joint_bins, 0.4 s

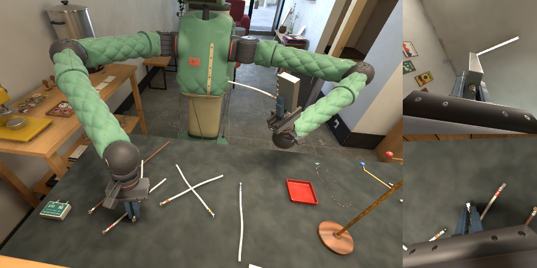R joints 101 26 -112 78 -86 64 39, 974 -96 827, 24 6 -97, 23 -97 0, 7. L joints 92 69 -108 118 78 84 91, 683 323 1119, 18 -32 93, -59 72 36, 22. Torso joints 523. Camera 1231 133 1407, -75 -8 -65, -14 99 3

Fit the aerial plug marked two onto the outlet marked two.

136 137 132 143 130 134 123 1 128 128 128 128 128 128 128 0 128
